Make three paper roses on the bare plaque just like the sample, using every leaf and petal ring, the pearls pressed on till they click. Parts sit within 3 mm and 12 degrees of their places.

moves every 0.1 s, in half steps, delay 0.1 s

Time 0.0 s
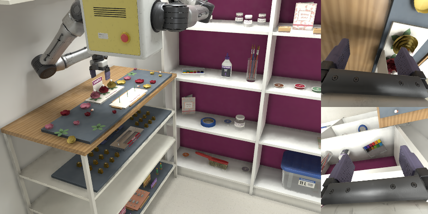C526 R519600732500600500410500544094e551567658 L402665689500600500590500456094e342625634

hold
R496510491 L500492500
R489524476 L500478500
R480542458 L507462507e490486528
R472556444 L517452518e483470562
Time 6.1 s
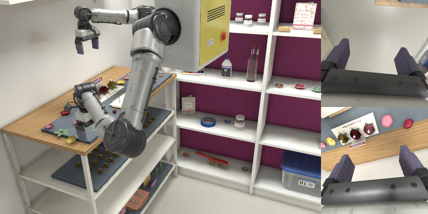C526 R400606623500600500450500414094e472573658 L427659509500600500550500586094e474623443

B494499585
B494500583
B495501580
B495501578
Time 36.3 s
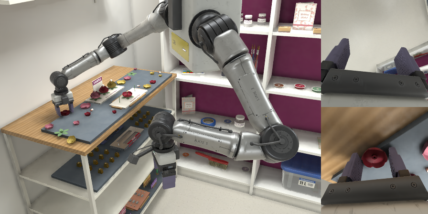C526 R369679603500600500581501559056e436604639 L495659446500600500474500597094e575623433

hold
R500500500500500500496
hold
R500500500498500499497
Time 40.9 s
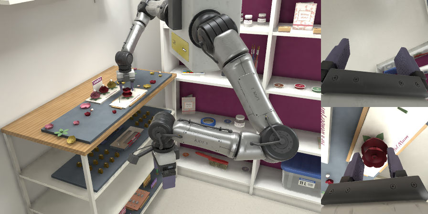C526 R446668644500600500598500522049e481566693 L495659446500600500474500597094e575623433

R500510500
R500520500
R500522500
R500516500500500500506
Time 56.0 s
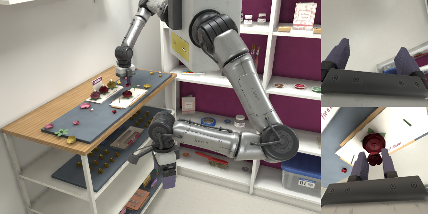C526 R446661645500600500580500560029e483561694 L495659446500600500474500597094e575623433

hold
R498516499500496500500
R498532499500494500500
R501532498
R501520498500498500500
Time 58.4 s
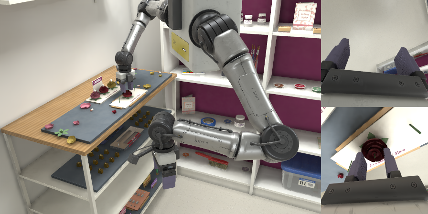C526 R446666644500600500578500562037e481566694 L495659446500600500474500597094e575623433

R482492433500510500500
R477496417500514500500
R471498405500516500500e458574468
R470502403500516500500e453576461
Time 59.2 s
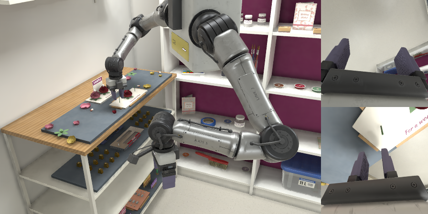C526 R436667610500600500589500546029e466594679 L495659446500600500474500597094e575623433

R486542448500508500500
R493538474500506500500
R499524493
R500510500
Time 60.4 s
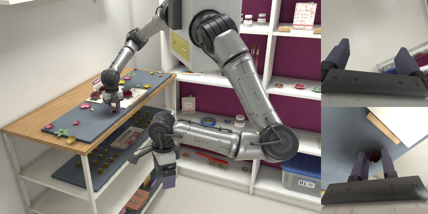C526 R433679601500600500591500541029e463604671 L495659446500600500474500597094e575623433

R500500500
R500500500500500500497
hold
R500500500500500500496
hold
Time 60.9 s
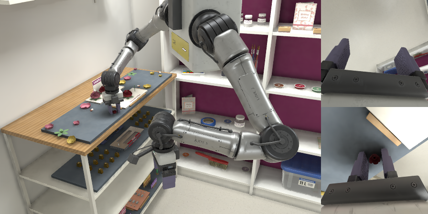C526 R433679601500600500591500541025e463604671 L495659446500600500474500597094e575623433

R500500500500500500497
hold
hold
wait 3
R500486500
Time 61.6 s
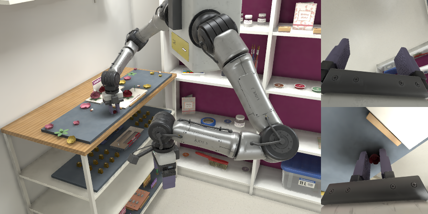C526 R433679601500600500591500541023e463604671 L495659446500600500474500597094e575623433

R500472500
R500456504
R503448513
R511440537
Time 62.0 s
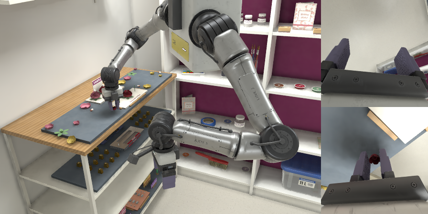C526 R433671602500600500591500541023e463600674 L495659446500600500474500597094e575623433

R517442560
R525454584
R529472595
R530488602
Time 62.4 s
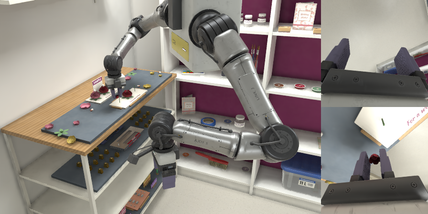C526 R438662618500600500591500541023e471584686 L495659446500600500474500597094e575623433

R530498602500502500500
R529502599
R528504592
R521506573
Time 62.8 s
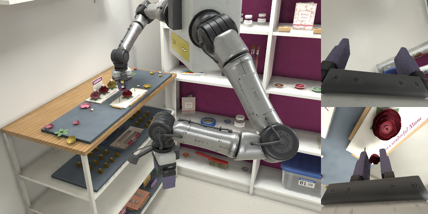C526 R443661636499600500592500540023e478571692 L495659446500600500474500597094e575623433

R516508553
R508506529
hold
hold
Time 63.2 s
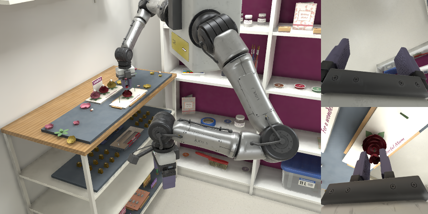C526 R446663645500600500592500540023e482562694 L495659446500600500474500597094e575623433

hold
R501508498500498500500
R501518498500496500500
R500522500
R500518500
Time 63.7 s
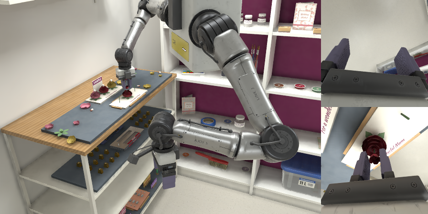C526 R446665645500600500591500541023e482564694 L495659446500600500474500597094e575623433

R500514500
R500512500
R500508500
hold
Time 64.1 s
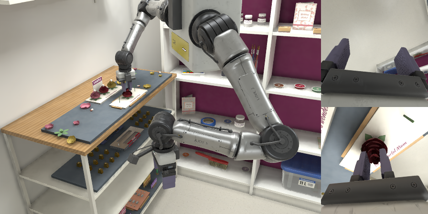C526 R446668645500600500591500542023e481566694 L495659446500600500474500597094e575623433

hold
R500500500500500500505
hold
hold
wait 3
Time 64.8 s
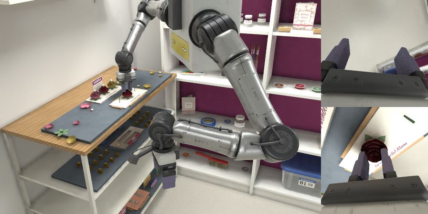C526 R446668645500600500591500542028e481566694 L495659446500600500474500597094e575623433

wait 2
R500492500
R497484496500500500493
R484482483500502500500
R470484462
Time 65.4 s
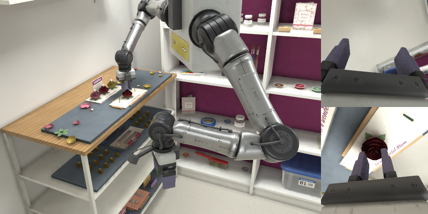C526 R445666644500600500591500541028e481566694 L495660446500600500474500597094e575623433

R453490438500504500500
R439496420500506500500
R432500412500506500500
R429500409500506500500e444582452
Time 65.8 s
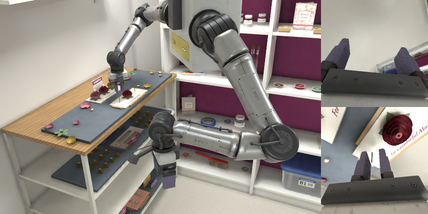C526 R433664629500600500592500538021e474579688 L495659446500600500474500597094e575623433

R429500409500506500500e438574445
R429500409500506500500
R431502410500506500500
R431502410500506500500
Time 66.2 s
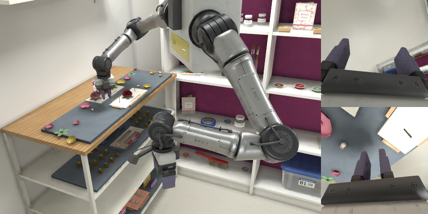C526 R419664610500600500594500534021e461594676 L495659446500600500474500597094e575623433

R429502409499506502500
R429502409499508502500
R430502411500506500500
R430502411500506500500
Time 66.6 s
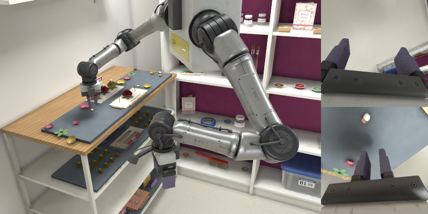C526 R404665592500600500596500529021e449604658 L495659446500600500474500597094e575623433

R428500411500506500500
R431502410499506502500
R431506410501506503500
R430512411501506503500
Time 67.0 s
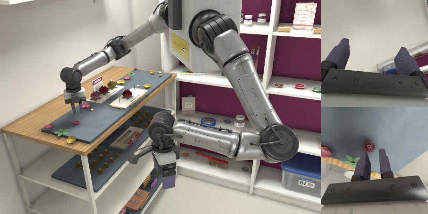C526 R390666573500600500597500525021e439608638 L495659446500600500474500597094e575623433

R435524416500506500500
R443536427500506500500
R462544450
R479544474
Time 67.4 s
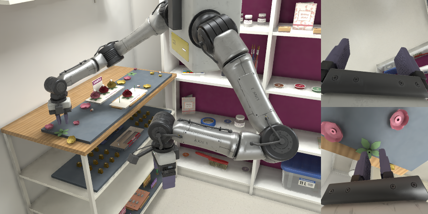C526 R379671559501600500598499522021e434609620 L495659446500600500474500597094e575623433

R492530494
R498512499499502502500
hold
hold
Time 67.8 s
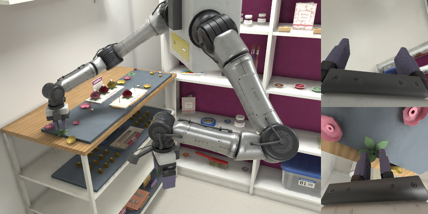C526 R377675557500600500598500521021e434611613 L495659446500600500474500597094e575623433

R499508502
R498514504
R499520502
R500520500
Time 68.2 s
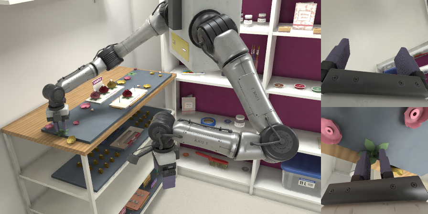C526 R377678557500600500598500521021e434611613 L495659446500600500474500597094e575623433

R500514500
hold
hold
R500500500500498500490
R500500500
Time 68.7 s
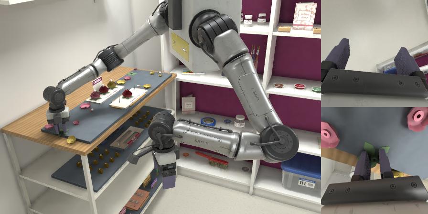C526 R377680557500600500598500521021e434612612 L495659446500600500474500597094e575623433

R500500500500500500500
hold
hold
hold
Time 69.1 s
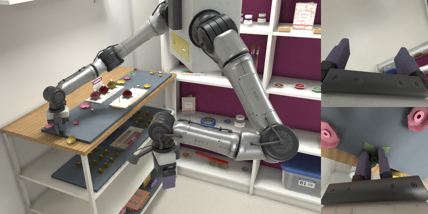C526 R377680557500600500598500521012e434612612 L495659446500600500474500597094e575623433

hold
hold
R500486500
R500470500
R499454502
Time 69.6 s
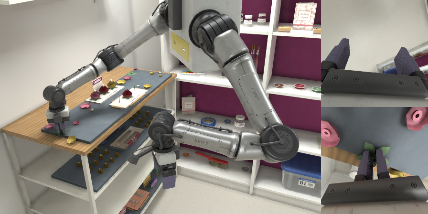C526 R377677557500600500598500521012e434611613 L495659446500600500474500597094e575623433

R504444506500498500500
R517426520500496500500e491474554
R531418536500494500500
R546426556500492500500
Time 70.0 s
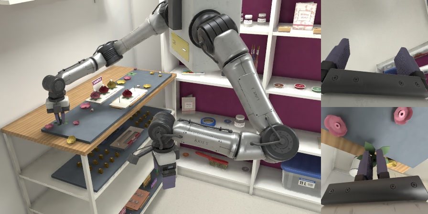C526 R380663561499600500597501524012e433606623 L495659446500600500474500597094e575623433

R561444571501490498500
R572466580501488498500
R574484584499488497500
R575494587499488497500
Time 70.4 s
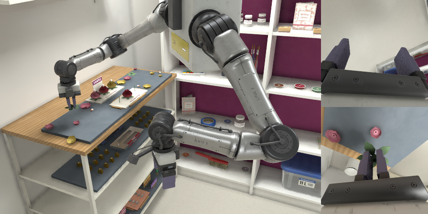C526 R394654576499600500595501531012e439604644 L495659446500600500474500597094e575623433

R577500588501488498500
R577502588500486500500
R577502588500486500500
R576502589501488498500
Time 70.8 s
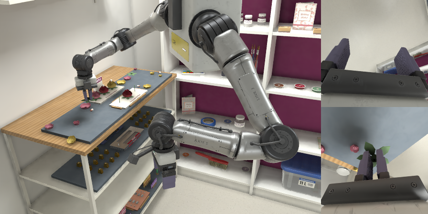C526 R409654594499600500592501540012e451599664 L495659446500600500474500597094e575623433

R575502587501488498500
R573502586499488497500
R573502586498488499500
R572502585500488500500
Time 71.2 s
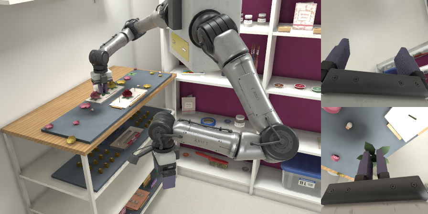C526 R425654612500600499588501548012e464587681 L495659446500600500474500597094e575623433

R568502579500488500500
R556506562501490498500
R538508544501494498500
R521506521
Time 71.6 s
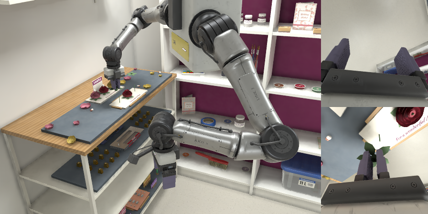C526 R436655625500600500584500554012e474576689 L495660446500600500474500597094e575623433

hold
hold
hold
R499520502
R499540502
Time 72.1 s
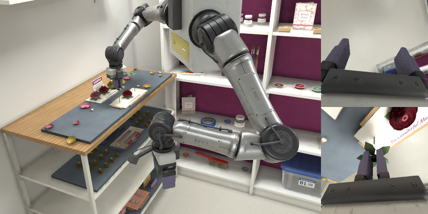C526 R437656626500600500584500554012e475575690 L495659446500600500474500597094e575623433

R500550500
R501546498
R500534500
R500522500
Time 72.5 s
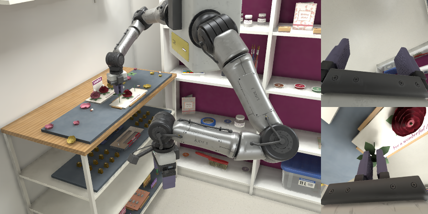C526 R437665626500600500584500554012e474581688 L495659446500600500474500597094e575623433

R500516500
R500514500
hold
R500502500
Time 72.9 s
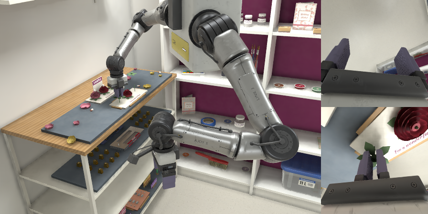C526 R437668626500600500584500554012e473582687 L495659446500600500474500597094e575623433

hold
hold
R500514500
R500526500
R501534498
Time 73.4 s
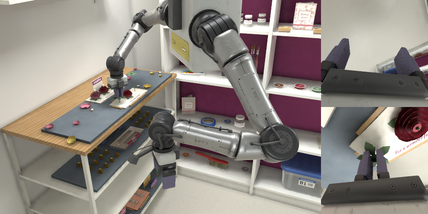C526 R437670626500600500584500554012e473584687 L495660446500600500474500597094e575623433

R500532500
R500526500
R499518502500500500508
R500510500
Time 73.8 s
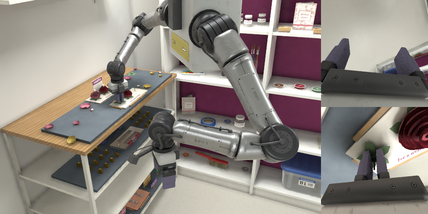C526 R437676626500600500584500554012e473587686 L495659446500600500474500597094e575623433

hold
hold
hold
hold
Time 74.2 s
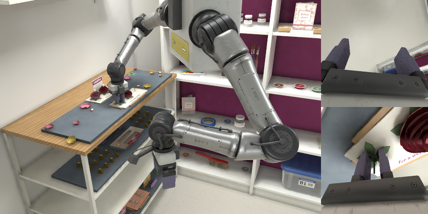C526 R437677626500600500584500554020e473587685 L495659446500600500474500597094e575623433

R500484500
R500466500
R497450501
R494444499500500500491
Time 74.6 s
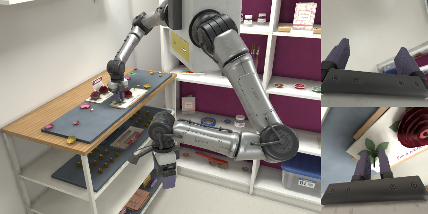C526 R437671626500600500584500554020e473584687 L495659446500600500474500597094e575623433

R469456496500498500500
R436474493
R405490488500496500500e461526471
R388498487500494500500e452534462
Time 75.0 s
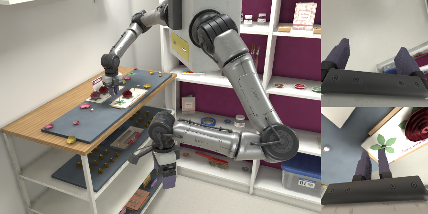C526 R426665625500600500584500555011e469584685 L495659446500600500474500597094e575623433

R382502486e445540453
R382508486499496502500
R388520487499496502500
R399532488502496501500
